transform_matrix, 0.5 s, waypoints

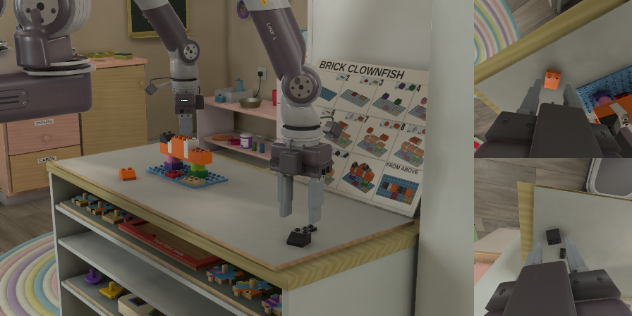R 358 -483 67, 0 1 -100, -30 95 1, 46. L 543 134 60, 0 0 -100, -61 -79 0, 46. Base. Camera -455 -1345 472, 60 76 -25, 79 -62 -1
right matrix: -0.953 -0.304 0.003 0.358 -0.304 0.953 0.007 -0.483 -0.005 0.005 -1.000 0.067; gripper: 0.046
left matrix: 0.794 -0.608 0.000 0.543 -0.608 -0.794 0.000 0.134 0.000 0.001 -1.000 0.060; gripper: 0.046
base: 0.000 0.000 0.000

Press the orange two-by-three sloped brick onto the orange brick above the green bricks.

right matrix: -0.952 -0.305 0.004 0.358 -0.305 0.952 0.002 -0.483 -0.004 0.000 -1.000 0.059
left matrix: 0.794 -0.607 -0.001 0.542 -0.607 -0.794 0.000 0.134 0.000 0.001 -1.000 0.060
